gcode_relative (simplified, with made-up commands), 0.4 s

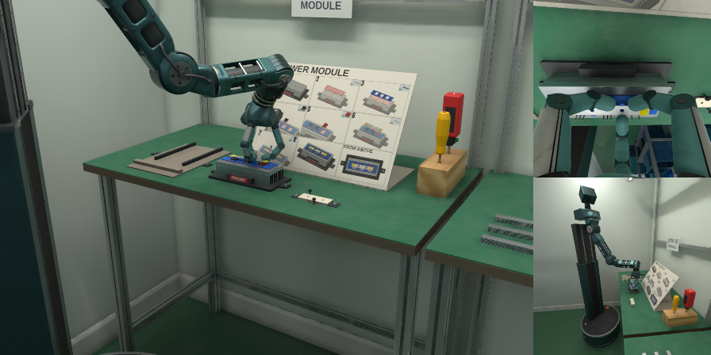R 450 144 853, -13 -17 -98, 25 -96 13, 22, tips 0 -19 136, 16 9 136, -17 10 137. Base. Camera 159 -1182 1303, 22 91 -34, 97 -24 -1

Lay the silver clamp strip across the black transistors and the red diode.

G91 G1 X-0.2 Y0.0 Z-1.6 A0.0 B0.0 C0.0 S17.9
M100 (index) 1.0 0.4 -0.2
M100 (middle) -1.1 1.0 -0.3
